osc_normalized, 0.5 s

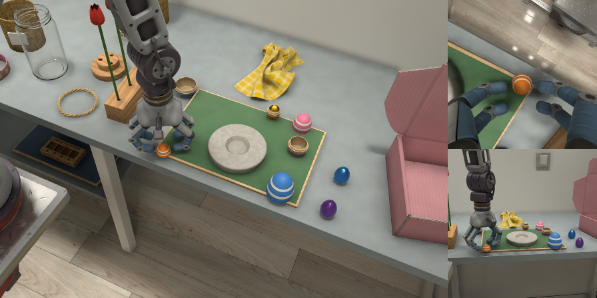R 617 -203 16, 0 0 -100, -50 87 0, 43, tips 18 -30 131, 18 29 131, -18 29 131, -18 -29 131. Base. Camera 96 -550 767, 59 23 -78, 41 -91 4

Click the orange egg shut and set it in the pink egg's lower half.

[-0.001, 0.002, -0.018, 0.000, 0.000, 0.000, 0.51, 0.000, 0.036, 0.000, 0.000, -0.026, 0.001, 0.000, -0.027, 0.001, 0.000, 0.027, 0.001, 0.000, 0.000, 0.000]
